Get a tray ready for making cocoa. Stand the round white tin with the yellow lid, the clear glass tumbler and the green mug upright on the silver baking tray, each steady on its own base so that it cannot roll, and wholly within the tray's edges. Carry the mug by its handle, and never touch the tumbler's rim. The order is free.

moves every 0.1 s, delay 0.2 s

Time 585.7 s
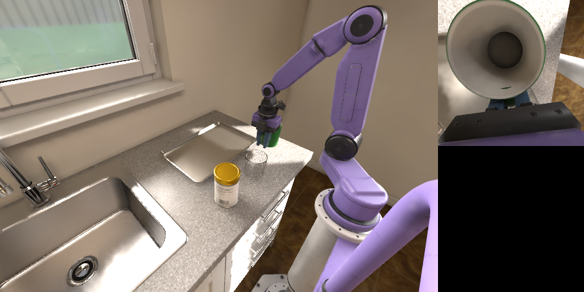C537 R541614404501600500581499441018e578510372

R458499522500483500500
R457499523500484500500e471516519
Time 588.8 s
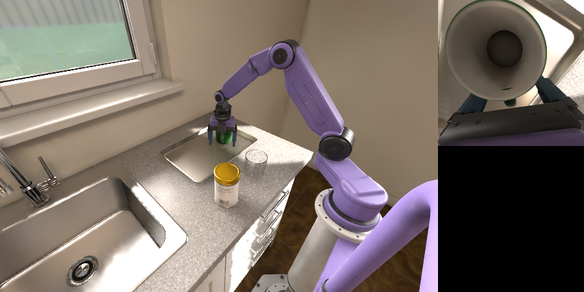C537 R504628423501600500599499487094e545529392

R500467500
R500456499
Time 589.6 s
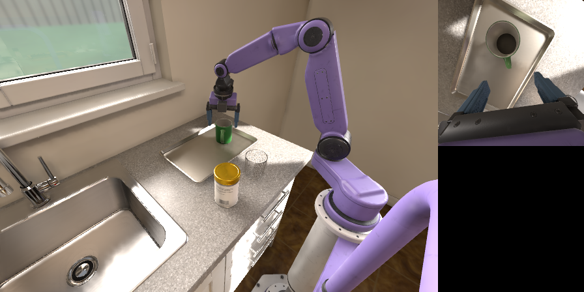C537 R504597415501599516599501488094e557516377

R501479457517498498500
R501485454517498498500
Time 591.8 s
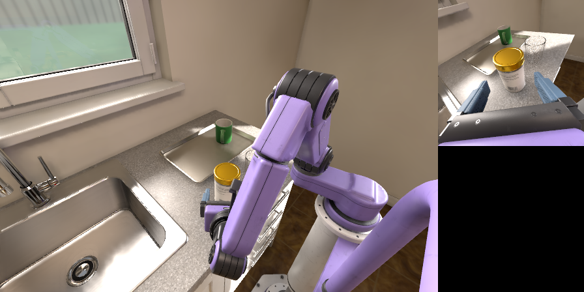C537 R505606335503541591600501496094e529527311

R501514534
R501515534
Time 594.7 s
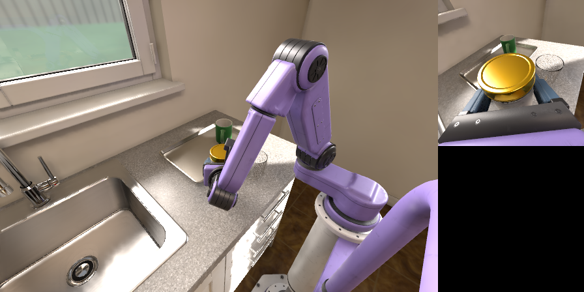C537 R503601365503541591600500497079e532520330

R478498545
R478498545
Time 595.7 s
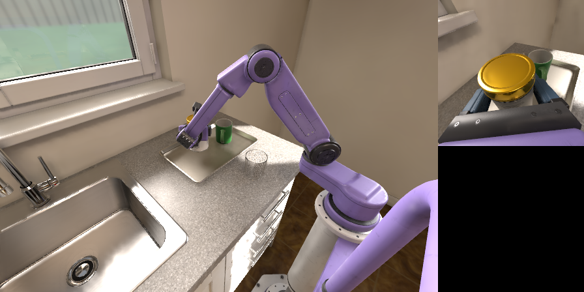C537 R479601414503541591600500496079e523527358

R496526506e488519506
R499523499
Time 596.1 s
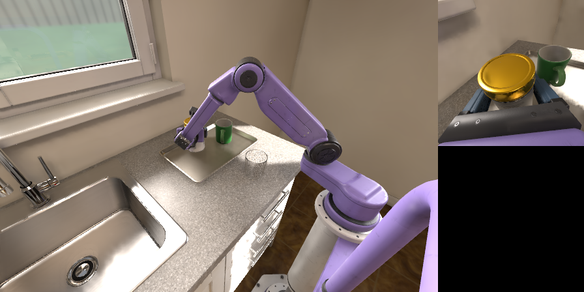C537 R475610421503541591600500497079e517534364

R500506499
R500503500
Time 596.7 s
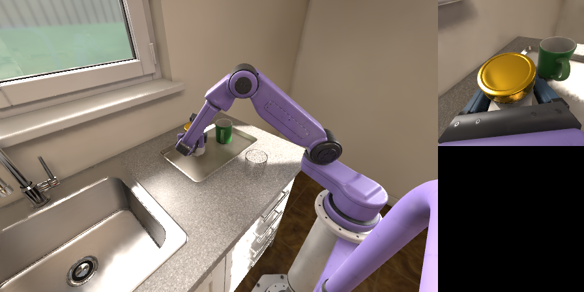C537 R475615421503541591600500497079e515538364

hold
hold
hold
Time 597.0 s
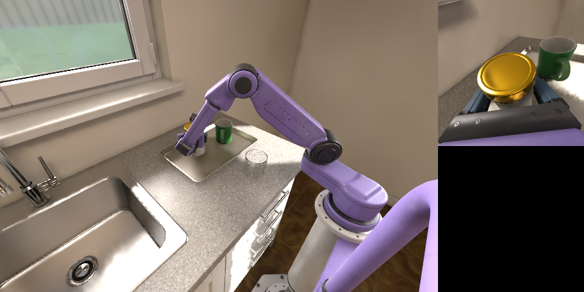C537 R475615421503541591600500497079e515538364

R500498499
R500489490
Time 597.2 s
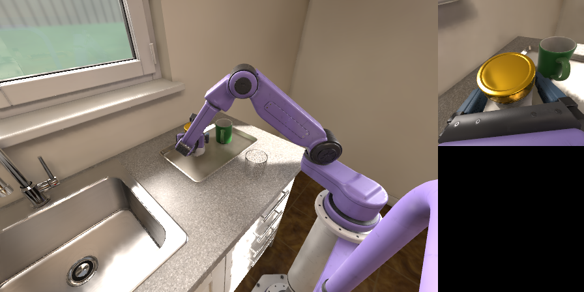C537 R475615421503541591600500497094e515538364

R500479478
R500471469
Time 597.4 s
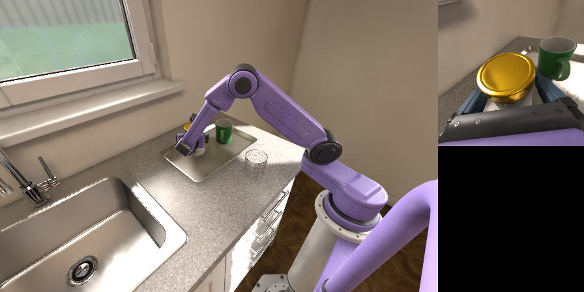C537 R475615421503541591600500497094e515538364

R503468465500502500500
R515477466499509500500
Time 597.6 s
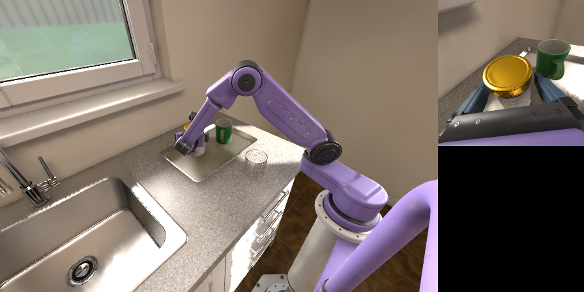C537 R475610416502541591600500497094e517535361

R528489468498515500500
R537497467497517500500
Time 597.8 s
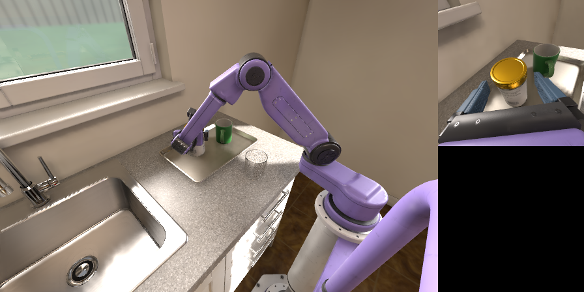C537 R475603409503541591600501496094e520530356

R542500466497517500500
R544501466498516500500
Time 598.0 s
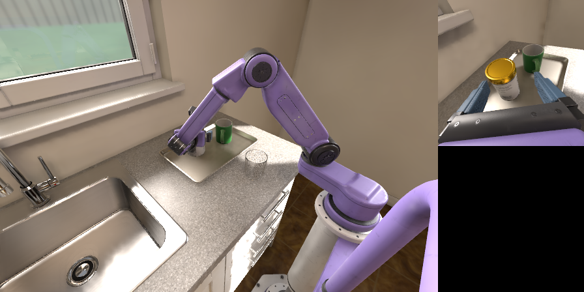C537 R481600401513543589599501485094e521527353

R544503467498515500500
R543508467498515500500
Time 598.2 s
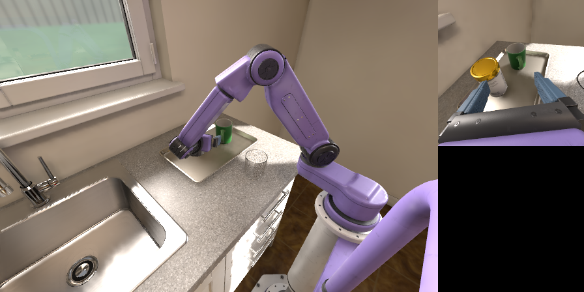C537 R490600394524545586596500473094e523525350

R542513467498515501500
R540519468498514501500
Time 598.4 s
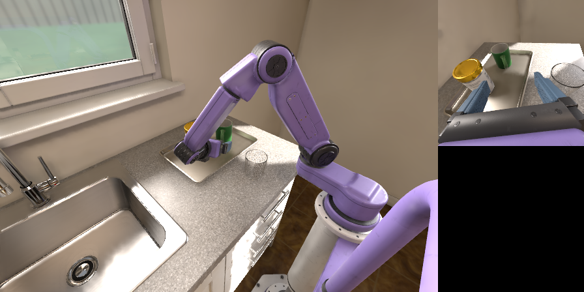C537 R500600386533546582593500463094e525523347

R537524470498514501500e497507489
R530524476498512500500
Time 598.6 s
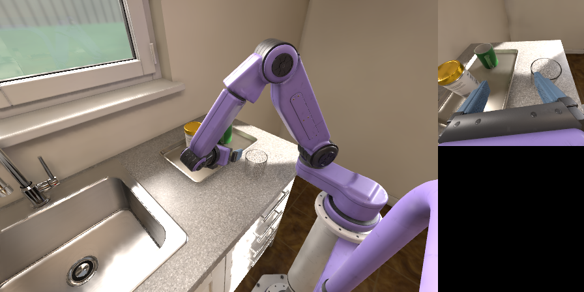C537 R509603379541548578588500453094e526522344

R522520483499509500500
R512512491
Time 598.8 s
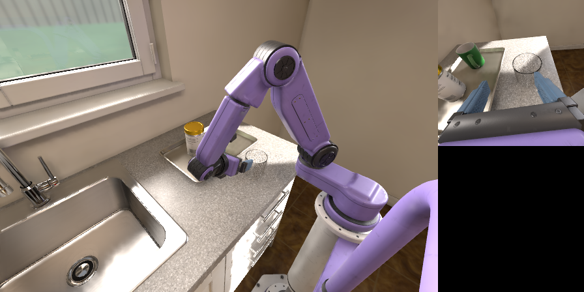C537 R517608372548549573583500445094e525523341

R504504497
hold
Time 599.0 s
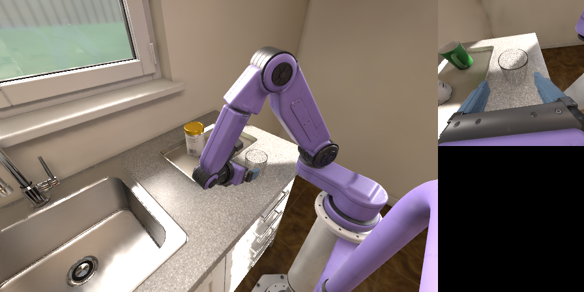C537 R522612369553549569580500439094e524525339

hold
R507507510
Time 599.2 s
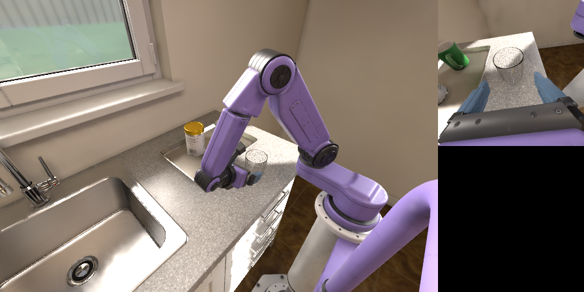C537 R523613368553549569579500439094e523526339

R514515520499501500500
R519518525
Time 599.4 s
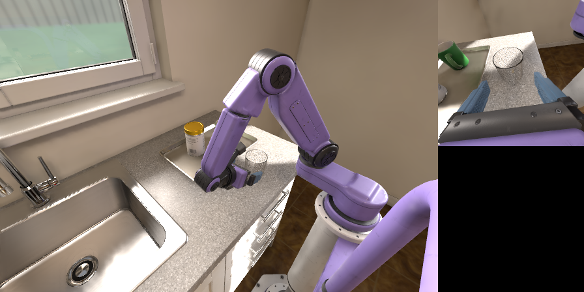C537 R523613368553549569579500439094e523526339

R520519526
R518517523
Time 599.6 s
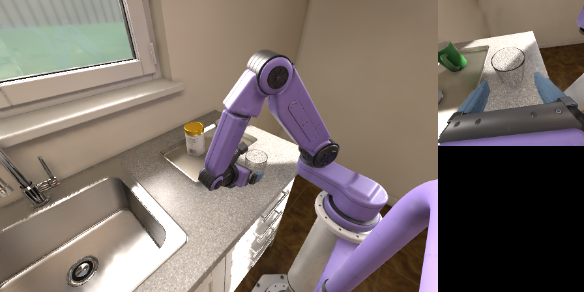C537 R526617372554550568579499438094e523527341

R514513517
R509508512
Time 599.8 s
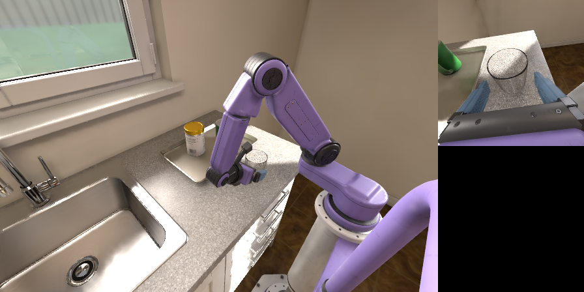C537 R531621378554550568578499438094e522529344

R506505508
hold
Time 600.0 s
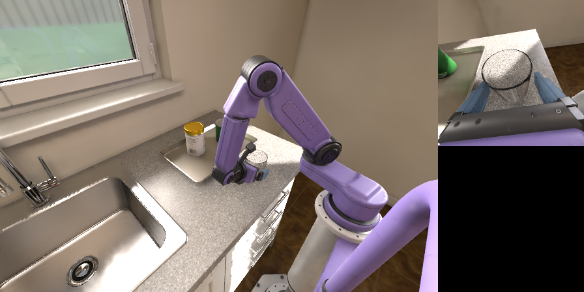C537 R534624382554550568578499438094e521530347

hold
R500500500
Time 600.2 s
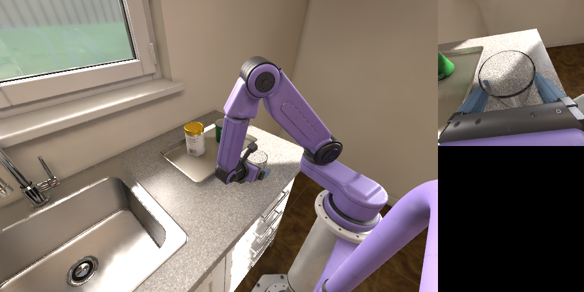C537 R536625384554550568578499438094e520531348

hold
R500500500500500500476
hold
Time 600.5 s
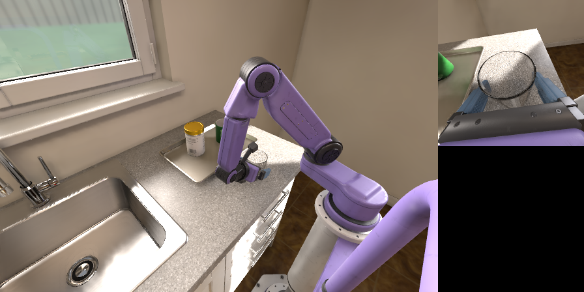C537 R536625384554550568578499438094e520531348

hold
hold
hold
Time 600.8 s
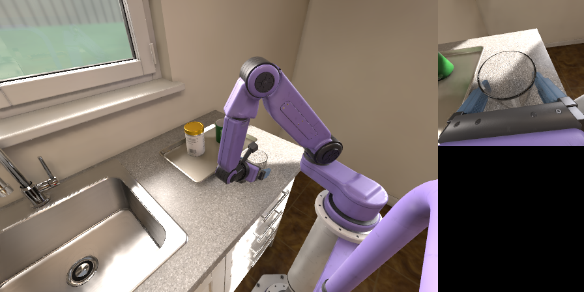C537 R536625384554550568578499438094e520531348

hold
R500498500
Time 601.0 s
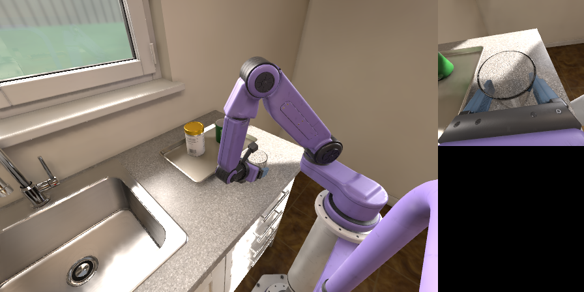C537 R536625384554550568578499438078e520531348

R500488500500500501500
R501477500501500501500
R501470500
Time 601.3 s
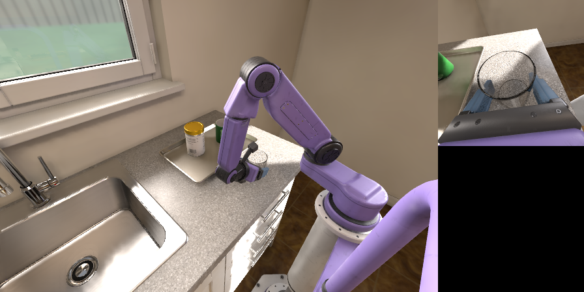C537 R536625384554550568578499438078e521531348

R500468500
R500479500
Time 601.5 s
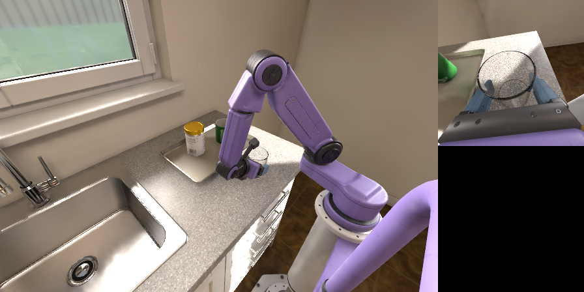C537 R536620384553551568578500438078e525527349

hold
hold
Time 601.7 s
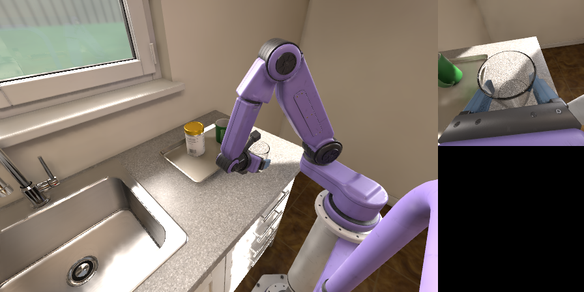C537 R536613384553551568579501438078e531522350

hold
R484497503500496500500
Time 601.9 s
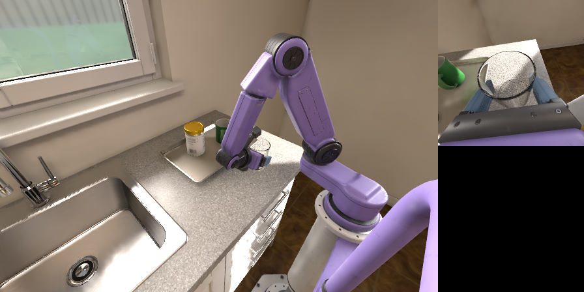C537 R536612384553550568578501438078e532521350

R467495506500491499500
R456495508500488499500
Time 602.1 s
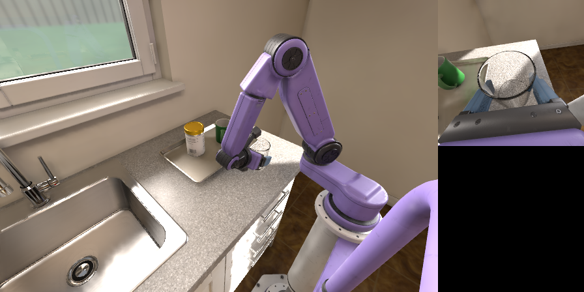C537 R536612384553550568578501438078e532521350

R449497509500485500500
R446498509500484501500
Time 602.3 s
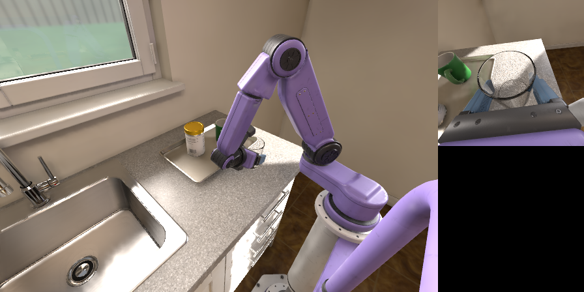C537 R529611385549550571582500443078e530521350

R445499509500484500500
R445499509500485500500
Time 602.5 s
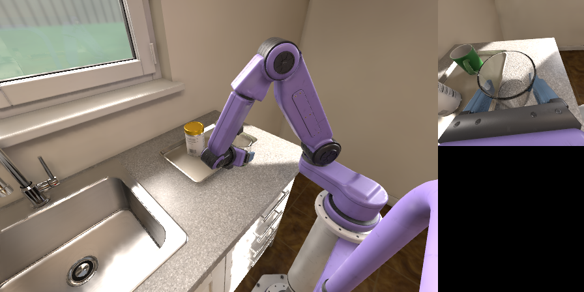C537 R518610387542550576588500452078e528523349

R446500509500486501500
R449505508500487501500
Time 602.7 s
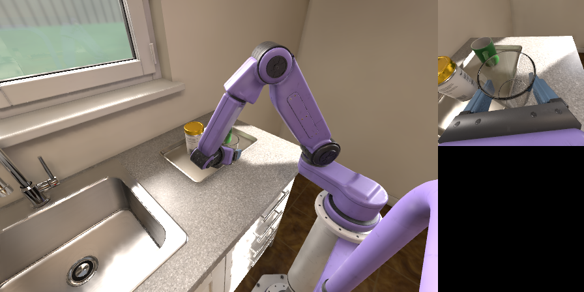C537 R506610389532550580593499463078e524525349

R456510507501489500500
R472519504500493500500
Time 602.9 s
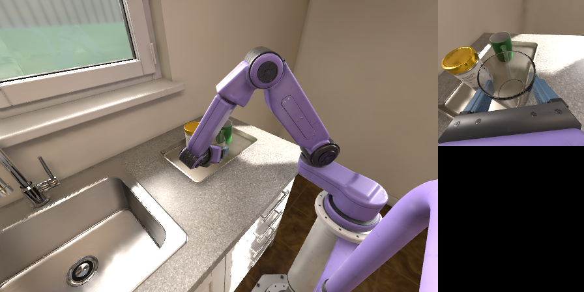C537 R494610392524550583596500473078e521527349

R489527501
R498526500e490518500
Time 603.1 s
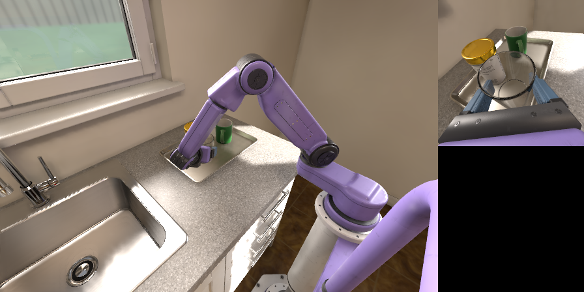C537 R484612393517550585598499481078e516531349

R500520500
R500512500
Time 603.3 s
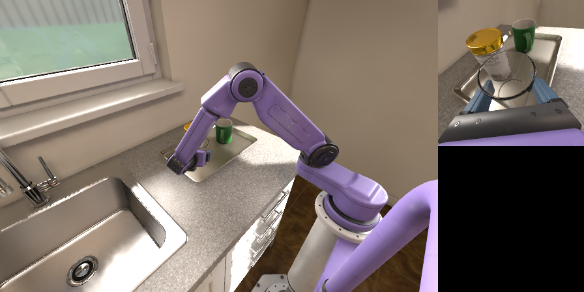C537 R481618394515550585598500483078e513535349

R500507499
hold
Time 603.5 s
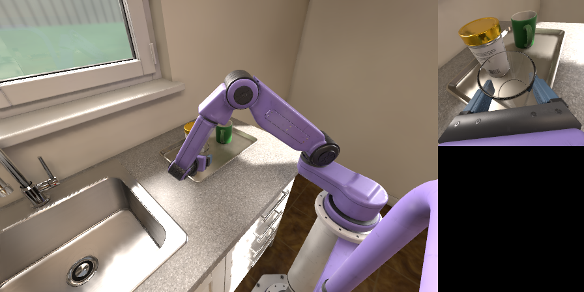C537 R481623394515550585599500483078e511538349

hold
R500501500500500501516
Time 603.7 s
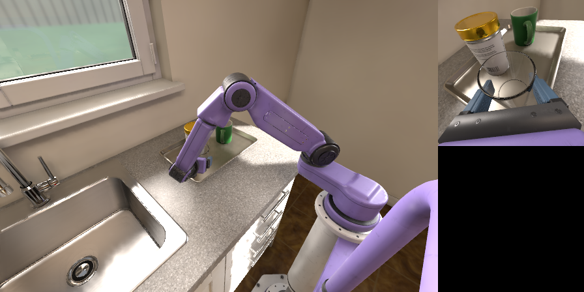C537 R481624394515550585599500483078e510539349

hold
hold
hold
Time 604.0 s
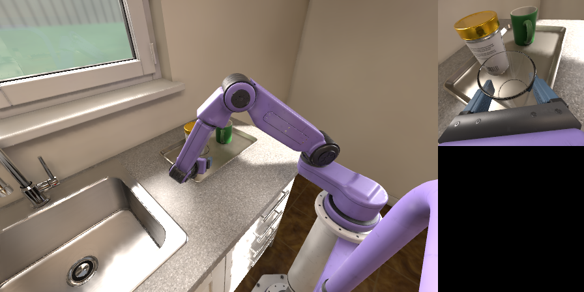C537 R481624394515550585599500483078e510539349

hold
hold
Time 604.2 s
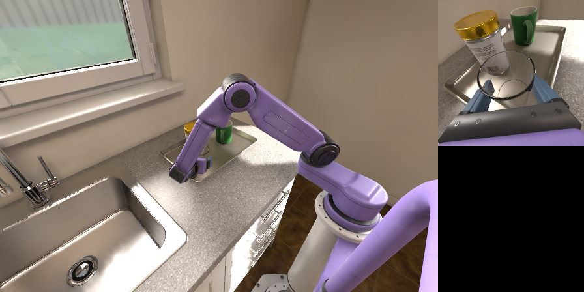C537 R481625393515550585599500483093e510539349

R500498499
R498489492
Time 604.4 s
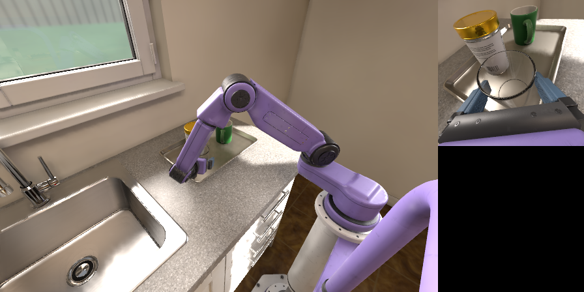C537 R481625394515550585599500483094e510540349

R497479482
R496471475
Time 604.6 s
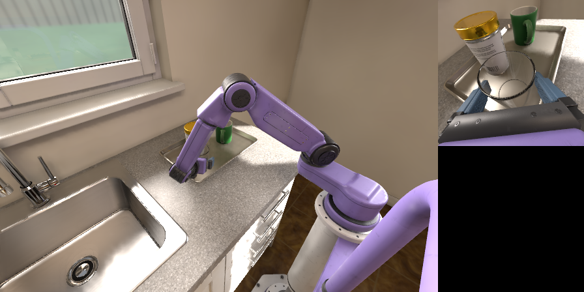C537 R481624393515550585599500483094e510539349

R496466472
R496461477
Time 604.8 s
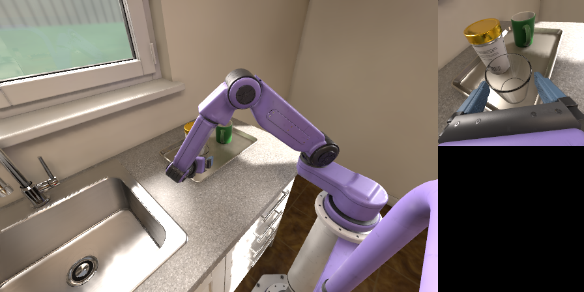C537 R480618388514550585599500483094e512536347

R497458484
R499463491
